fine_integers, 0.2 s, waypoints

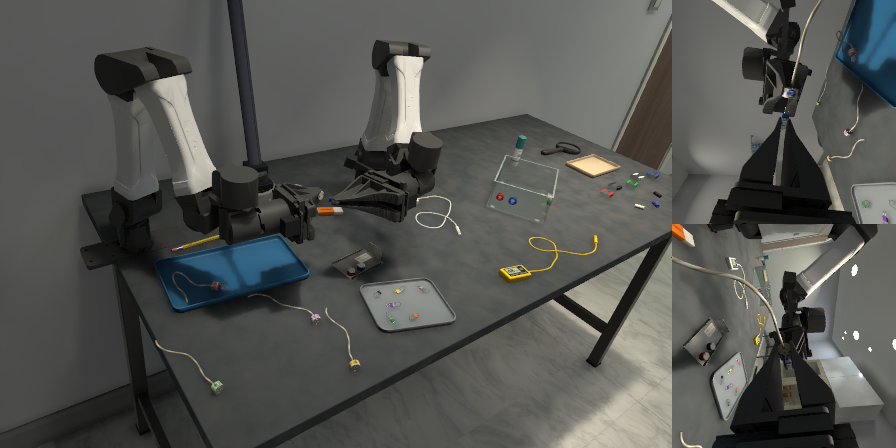R 288 -29 178, 3 100 1, -8 0 100, 16. L 328 -5 182, 14 -99 -4, 9 5 -99, 8. Camera 941 -508 634, -65 54 -54, 57 81 12
28782,-2949,17788,-508,21601,21683,1589,32779,-504,18163,-449,21602,-20564,784

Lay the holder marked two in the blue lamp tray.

28933,-2896,17746,-406,21517,21732,1237,32539,-602,18143,-367,21803,-20579,0
